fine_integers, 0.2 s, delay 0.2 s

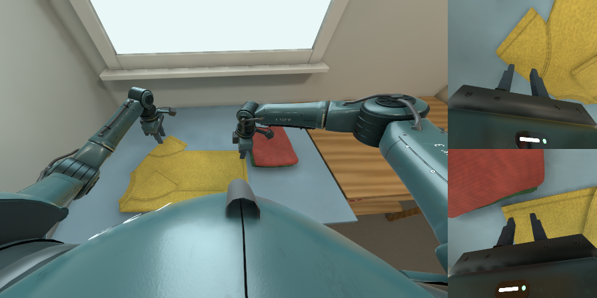R 489 -36 57, 2 1 -100, -99 -10 -2, 32. L 537 330 63, 3 1 -100, -100 -8 -3, 33. Base. Head 5 52. Camera 104 7 565, 61 5 -79, 9 -100 0
48894,-3627,5722,-23145,20975,-153,3201,53669,33030,6261,-22934,21093,-199,3345,0,0,0,884,9066

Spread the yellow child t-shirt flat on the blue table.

51464,-3417,3938,-23215,21041,-3,3201,57498,32745,4074,-23011,21160,-81,3345,-16,7,0,890,9063
